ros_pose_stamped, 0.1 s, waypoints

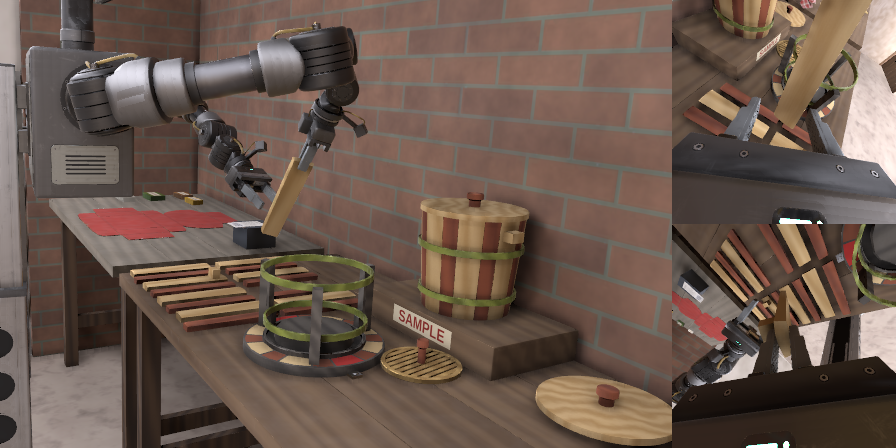R 519 -94 1153, -16 49 -86, -28 -85 -44, 16. L 491 40 1034, 31 -79 -52, -89 -43 12, 62. Base. Camera -69 -1456 1311, 44 88 -20, 90 -44 6
right_pose: {position: {x: 0.5187, y: -0.0943, z: 1.1531}, orientation: {x: -0.956, y: 0.117, z: 0.113, w: 0.243}}
right_gripper: {position: 0.0156}
left_pose: {position: {x: 0.4906, y: 0.0404, z: 1.0344}, orientation: {x: 0.754, y: -0.438, z: 0.384, w: 0.304}}
left_gripper: {position: 0.0616}
base: {forward: 0.0000, left: 0.0000, turn_left: 0.000}

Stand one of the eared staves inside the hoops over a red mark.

right_pose: {position: {x: 0.5118, y: -0.1346, z: 1.1735}, orientation: {x: -0.918, y: 0.337, z: 0.127, w: 0.164}}
right_gripper: {position: 0.0000}
left_pose: {position: {x: 0.4897, y: 0.0215, z: 1.0096}, orientation: {x: 0.813, y: -0.392, z: 0.320, w: 0.287}}
base: {forward: 0.0004, left: 0.0000, turn_left: 0.001}
